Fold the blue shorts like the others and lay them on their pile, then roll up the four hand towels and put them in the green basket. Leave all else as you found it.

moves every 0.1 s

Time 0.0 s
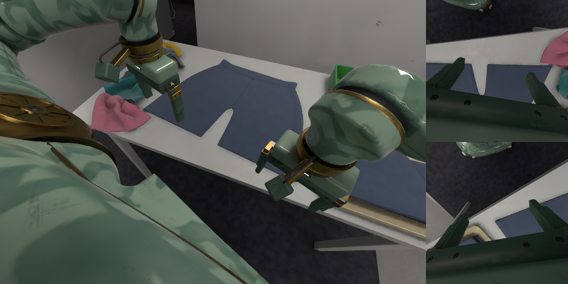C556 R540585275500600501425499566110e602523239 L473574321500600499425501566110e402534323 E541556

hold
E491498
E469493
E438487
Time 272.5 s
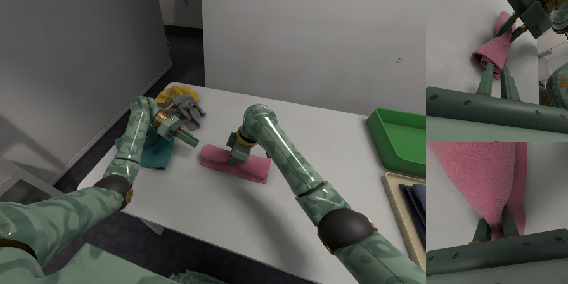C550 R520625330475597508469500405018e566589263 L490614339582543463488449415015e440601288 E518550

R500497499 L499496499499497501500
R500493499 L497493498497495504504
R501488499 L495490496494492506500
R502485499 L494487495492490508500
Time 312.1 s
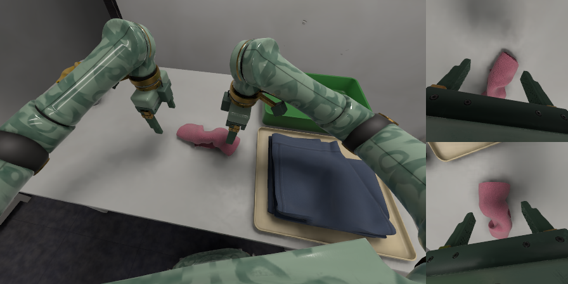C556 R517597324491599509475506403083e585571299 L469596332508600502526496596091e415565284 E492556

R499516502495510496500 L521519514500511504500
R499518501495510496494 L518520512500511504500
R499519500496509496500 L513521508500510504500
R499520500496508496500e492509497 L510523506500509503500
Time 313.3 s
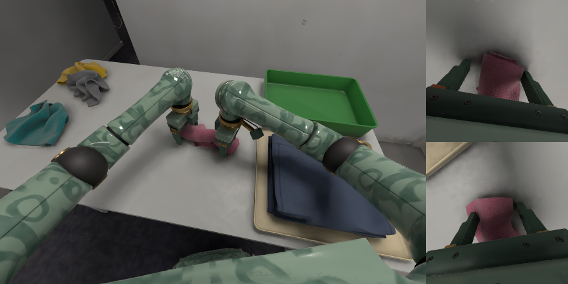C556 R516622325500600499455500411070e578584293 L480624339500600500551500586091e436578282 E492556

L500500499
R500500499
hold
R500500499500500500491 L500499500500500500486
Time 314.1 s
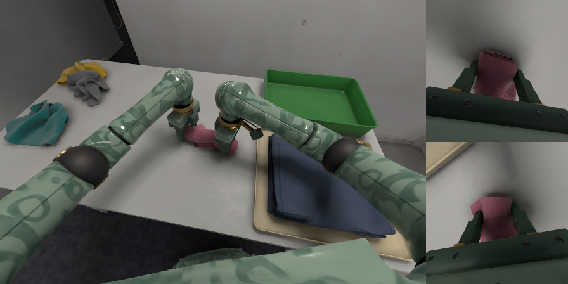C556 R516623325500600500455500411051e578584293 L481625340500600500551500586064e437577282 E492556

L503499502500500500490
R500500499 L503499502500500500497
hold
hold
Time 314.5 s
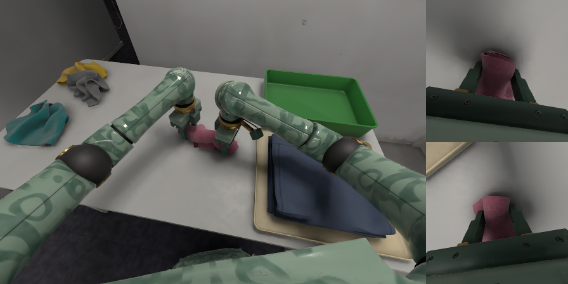C556 R516622325500600500455500411043e578584293 L482625340500600500551500586051e438577283 E492556

R500500500500500500490 L500499499500500500490
R500500500500500500490 L500499499500500500490
L500500500500500500496
L500500500
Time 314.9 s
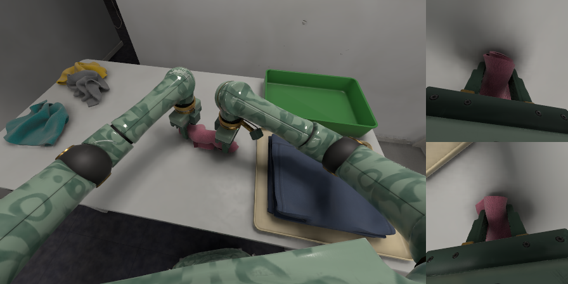C556 R516623325501600500455500411033e578584293 L482625340500600500551500586038e438577283 E492556

hold
hold
R500499499500500500490 L500499500500500500490
L500499499500500500490
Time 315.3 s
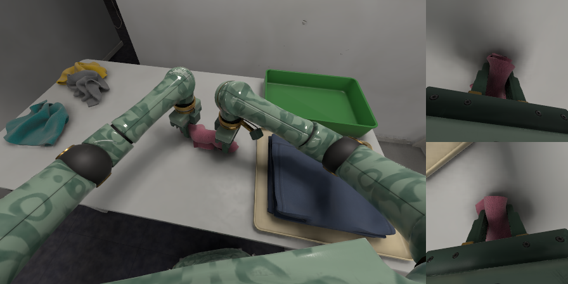C556 R516622325501600500455500411024e578584293 L482624340500600500551500586028e438577283 E492556

L500500499500500500497
hold
hold
R500500500500500500490 L501500500500500500490
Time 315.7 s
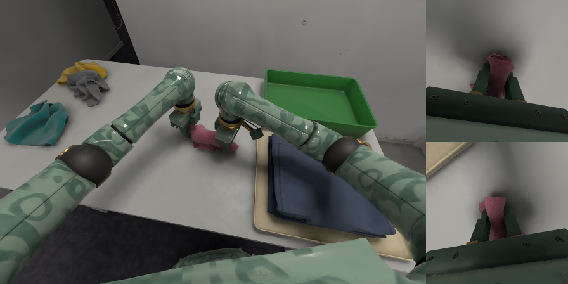C556 R516622325501600500455500411017e578584293 L482625340500600500551500586019e438577283 E492556

L500500500500500500490
L500499500500500500494
R500500499500500500491 L500499499500500500491
hold
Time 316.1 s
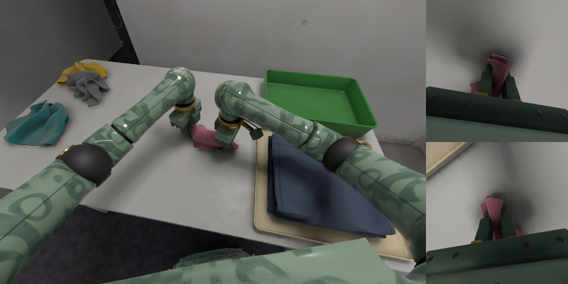C556 R516622325501600500455500411014e578584293 L482624340500600500552500586016e438577283 E492556

R500500500500500500495
L500500500
R500500500500501500494 L500500500500500500493
R500500499500501500504
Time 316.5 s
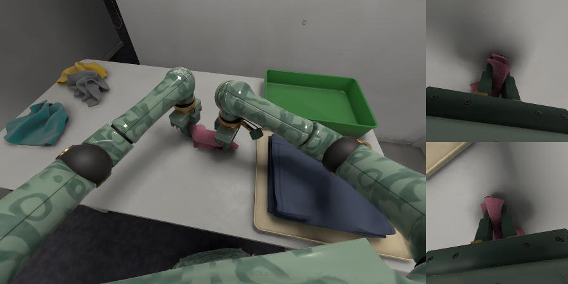C556 R516622325501600500455500411015e578584293 L482625340500600500552500586016e438577283 E492556

hold
hold
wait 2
R501496500500498500500 L498495499500497500500
R502490501500496500500 L496489498500495500500
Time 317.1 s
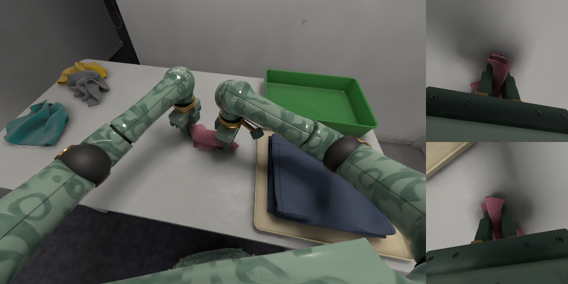C556 R516621325501600500456500410015e579584293 L482623340500600500549500587016e438577283 E492556

R503483502500494500500 L493482498500493500500
R503479502500492501500 L491478498500490500500
R502478502500492501500 L489476498501489500500
R501477503501492500500 L489476498501490500500
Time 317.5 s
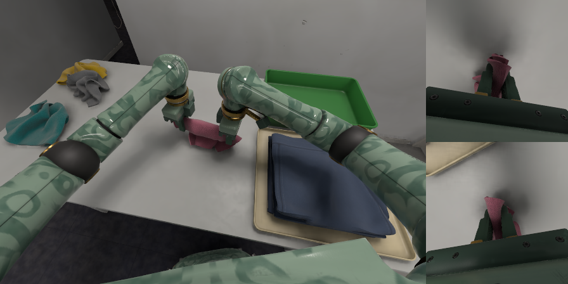C556 R517613326500600500466500406015e581578296 L478614339501600501537498593016e433574284 E492556

R500477504502493499500 L488476498502491500500
R499478506503493499500 L488477499502492499500e486493501
R497478507504493499500e499481511 L487477500503492499500
R495478507504494499500 L487477501503492499500
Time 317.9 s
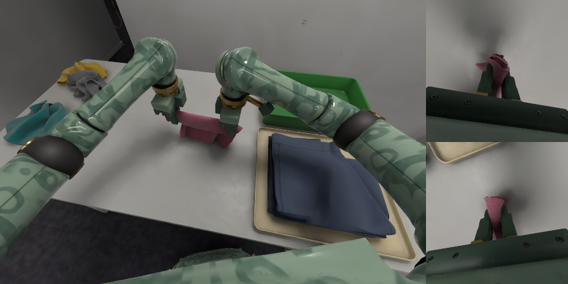C556 R516603329501600505476506403015e581571301 L473604339501600506525494597016e426571284 E492556

R495477506504495499500 L487477501503493499500
R494477505504495499500 L488477501504494499500
R493477505504497499500 L487477501504497499500
R493477503504499499500 L487476502504499500500
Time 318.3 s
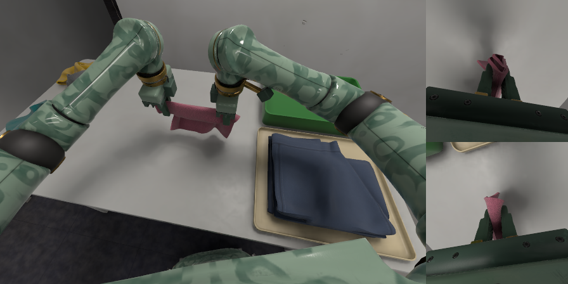C556 R513593331502599511481511402015e578563305 L468594340503599511519488597016e420566285 E492556

R492476502504500499500e496474509 L488476502504499500500
R491477501504500499500e495474509 L488476502504500499500
R492481501504500500500 L490481502503500499500
R495487500503500500500 L493487502502500500500
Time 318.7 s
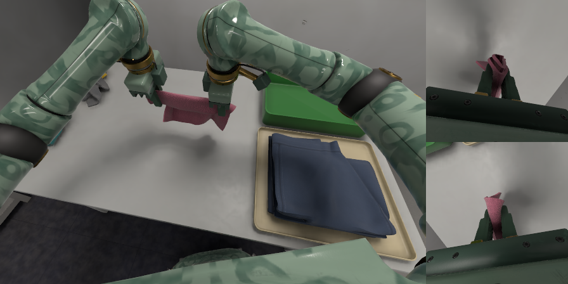C556 R510585332503599516481517403015e576553308 L464586340504599516519483597016e415561285 E492556

R498493500 L496493501
hold
hold
hold
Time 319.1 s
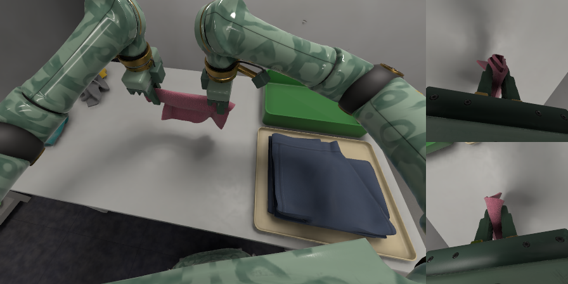C556 R509583332503599517481517403015e575551309 L464585340503599517519483597016e414560285 E492556

hold
hold
hold
hold
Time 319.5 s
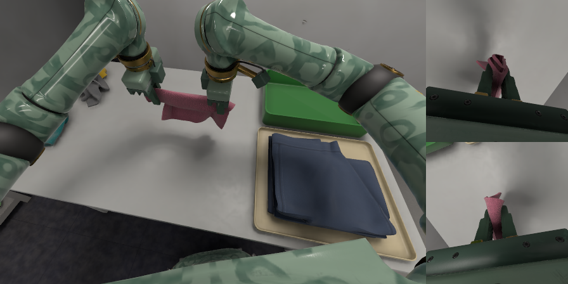C556 R509583332503599517481517403015e575551309 L464585340503599517519483597016e414560285 E492556

hold
hold
hold
hold
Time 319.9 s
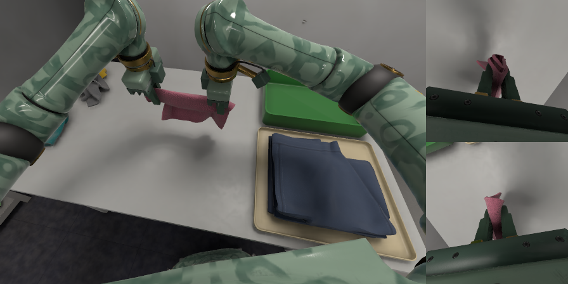C556 R509583332503599517481517403015e575551309 L464585340503599517519483597016e414560285 E492556

B500503498
B501512493
B502524486
B503534479
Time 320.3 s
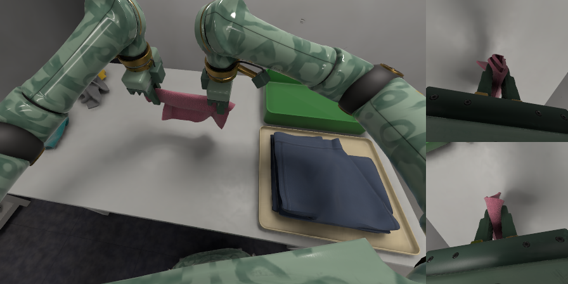C556 R509583332503599517481517403015e576551310 L464585340503599517519483597016e415560284 E492556

B504544473
B504552468
B505558464
B506562462
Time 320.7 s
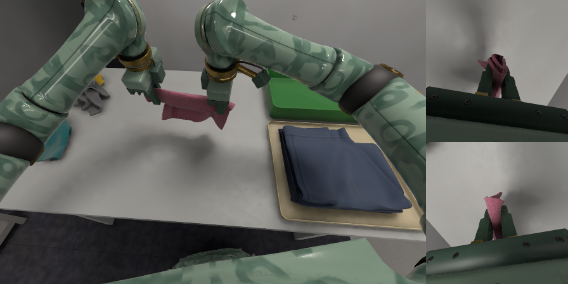C556 R509583332503599517481517403015e577551310 L464584341503599517519483597016e416560284 E492556

B507565461
L498500501500500500504 B506565461
B506563462
B506558464
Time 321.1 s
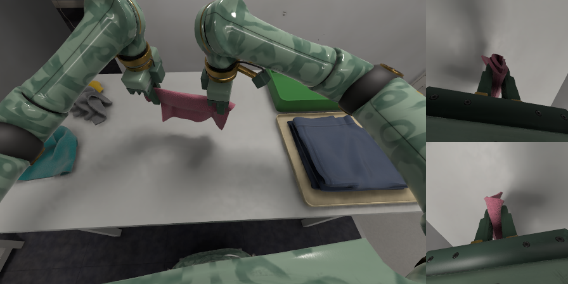C556 R509583332503598517482517403014e577551310 L464584341504598517519483597016e416560284 E492556

B505552468
B504544473
B503535479
B501524486
